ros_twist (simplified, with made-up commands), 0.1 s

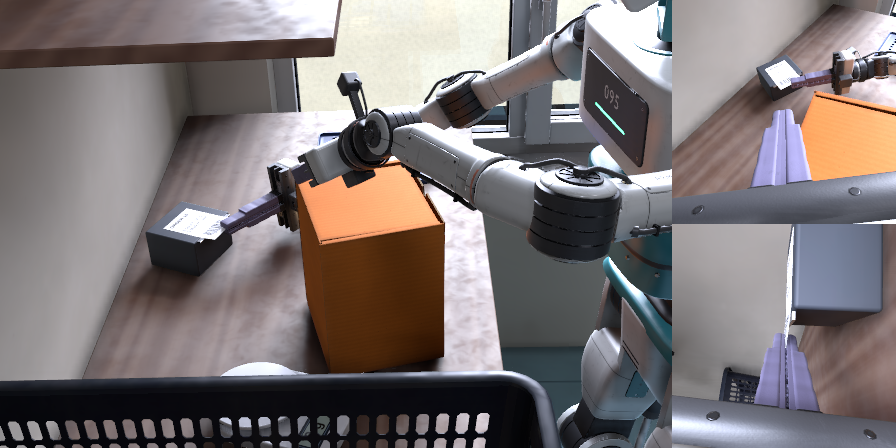R 688 -388 79, 86 51 -3, -8 7 -99, 0. L 571 -117 320, 40 -72 -57, -87 -49 1, 0. Base. Camera 693 1160 1045, -11 -84 -54, -98 17 -6

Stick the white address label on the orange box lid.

right_twist: {linear: {x: -0.006, y: 0.002, z: 0.003}, angular: {x: 0.00, y: 0.00, z: 0.00}}
right_gripper: {position: 0.000}
left_twist: {linear: {x: 0.000, y: 0.000, z: 0.000}, angular: {x: 0.00, y: 0.00, z: 0.00}}
left_gripper: {position: 0.000}
cmd_vel: {linear: {x: 0.000, y: 0.000}, angular: {z: 0.00}}
